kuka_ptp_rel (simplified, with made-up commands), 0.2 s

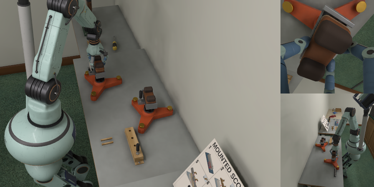R joints -52 21 114 -9 40 -123, 262 350 177, 0 1 -100, -100 -2 0, 46, tips 0 -40 147, 19 19 143, -19 19 143. Torso joints 284. Base. Camera 97 -1091 1237, 21 71 -67, 96 -28 1

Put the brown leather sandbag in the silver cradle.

PTP_REL {A1 0.06, A2 0.53, A3 0.12, A4 -0.11, A5 -0.64, A6 0.08}
GRIP(31.4)
